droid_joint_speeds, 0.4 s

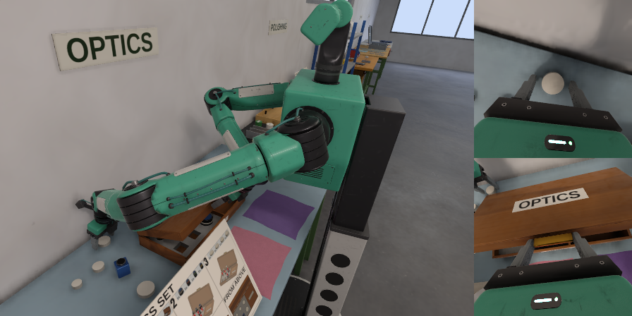R joints 81 -11 -124 119 -137 102 -31, 351 63 154, 64 -10 -76, -16 -99 0, 80. L joints 68 34 -102 64 -106 48 -145, 726 296 19, 26 -3 -97, -7 -100 1, 69. Torso joints 776. Base. Camera 46 898 829, 25 -84 -48, -95 -32 6

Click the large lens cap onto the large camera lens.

[0.00, 0.00, 0.00, 0.00, 0.00, 0.00, 0.00, 0.37, -0.02, -0.01, 0.00, -0.02, 0.00, -0.01, -0.01, 0.37, 0.000, 0.000, 0.000, 0.000]
